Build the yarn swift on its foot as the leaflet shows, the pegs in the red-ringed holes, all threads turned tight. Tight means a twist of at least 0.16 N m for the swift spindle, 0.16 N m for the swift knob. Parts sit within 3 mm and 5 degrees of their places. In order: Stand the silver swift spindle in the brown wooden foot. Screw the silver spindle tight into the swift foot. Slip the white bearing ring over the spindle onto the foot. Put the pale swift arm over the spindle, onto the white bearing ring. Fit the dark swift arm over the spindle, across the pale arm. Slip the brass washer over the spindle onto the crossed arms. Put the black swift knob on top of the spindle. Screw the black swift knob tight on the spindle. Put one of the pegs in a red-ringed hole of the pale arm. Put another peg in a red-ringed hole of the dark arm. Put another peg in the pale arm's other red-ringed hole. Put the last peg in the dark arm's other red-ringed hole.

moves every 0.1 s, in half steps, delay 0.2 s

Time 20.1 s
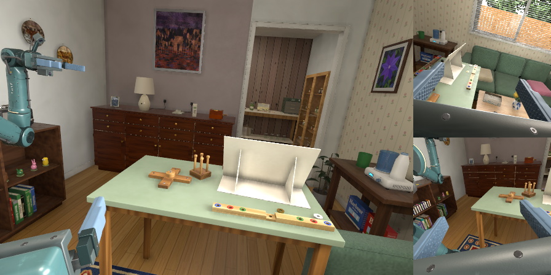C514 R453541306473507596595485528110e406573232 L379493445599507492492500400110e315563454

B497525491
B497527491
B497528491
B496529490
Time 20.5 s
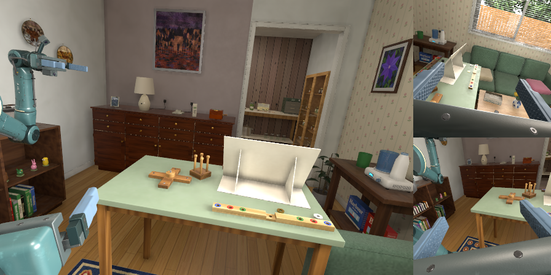C514 R448541313475507597595485526110e398573239 L377493453599507489489500401110e313563464

B496530490
B496531489
B496532489
B496533488
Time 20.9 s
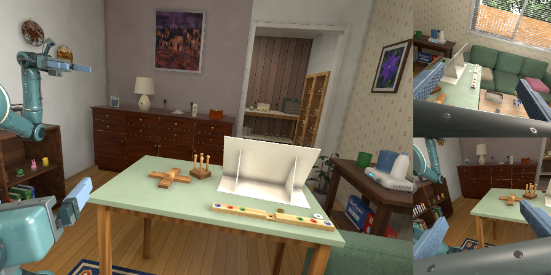C514 R442541319478507597596485523110e392573246 L375493462599507487487500401110e312563472

B496535488
B496536488
B496536488
B496536488
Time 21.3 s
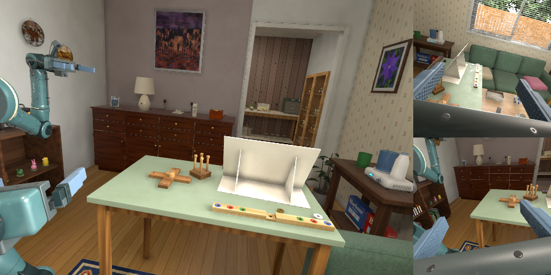C514 R435541328481507598597485520110e382573257 L373493473598507484484500401110e310563486

B496537487
B495539487
B495539486
B495540486
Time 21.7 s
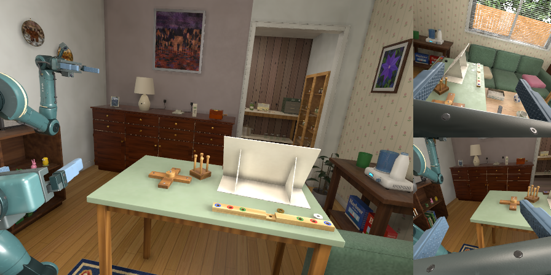C514 R428541339484507599597485517110e373573269 L371493485598507480480500402110e309563500

B496540486
B496541487
B495541486
B495542486
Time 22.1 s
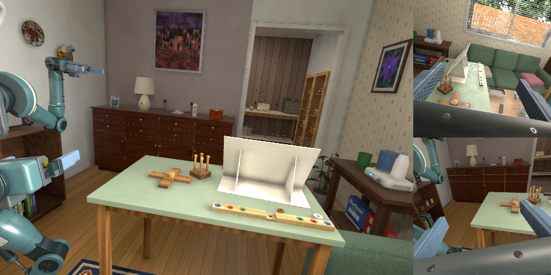C514 R420541352489507599598485512110e360573286 L369493501597507476476500403110e308563520

B495542485
B495542486
B495542485
B495543485
